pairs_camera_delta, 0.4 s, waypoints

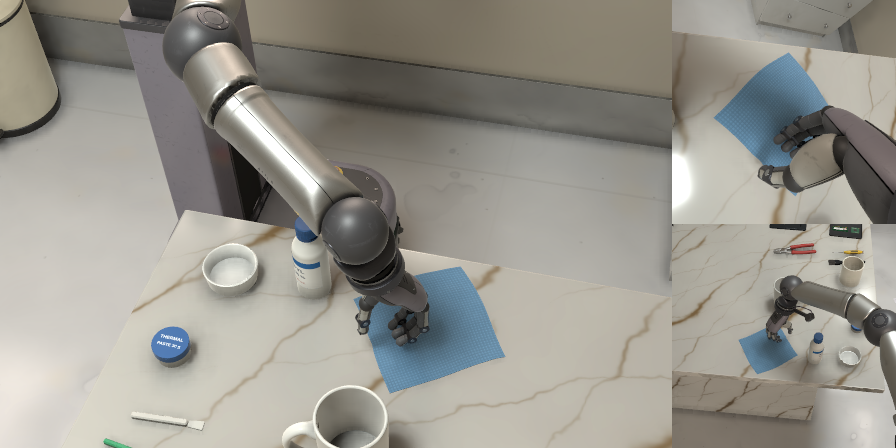R 54 123 1169, -30 70 65, 92 2 40, 28, tips 12 19 105, 17 60 106, 3 60 105, -10 60 102. Camera 995, -7 -66 -75

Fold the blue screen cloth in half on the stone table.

position x=-5 y=+7 z=+5 rotation rx=+5.6 ry=+15.9 rz=-13.9 grip=+1 thumb thumb_x=+0 thumb_y=+0 thumb_z=+0 index index_x=+0 index_y=+0 index_z=+0 middle middle_x=+0 middle_y=-1 middle_z=+0 ring ring_x=+0 ring_y=+0 ring_z=+0
